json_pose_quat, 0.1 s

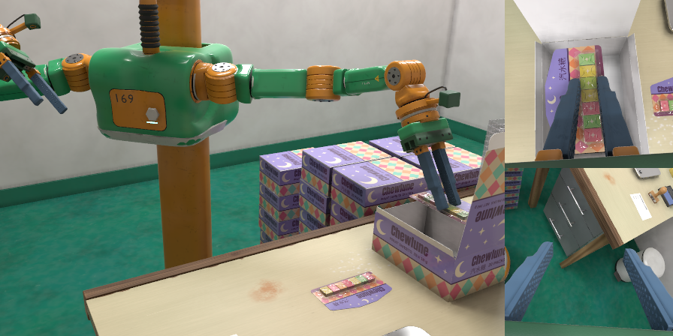R 308 -89 244, 18 76 -63, 89 14 43, 80. L 277 655 129, 41 40 -82, 71 -70 1, 19. Camera 1120 576 495, -89 -28 -37, -30 95 0
{"right": {"position": [0.308, -0.089, 0.244], "rotation": [0.158, -0.521, -0.737, -0.401], "gripper": 0.080}, "left": {"position": [0.277, 0.655, 0.129], "rotation": [0.111, -0.878, -0.371, -0.281], "gripper": 0.019}}

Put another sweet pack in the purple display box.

{"right": {"rotation": [0.158, -0.520, -0.737, -0.402]}, "left": {"position": [0.279, 0.655, 0.126], "rotation": [0.111, -0.879, -0.370, -0.281], "gripper": 0.000}}
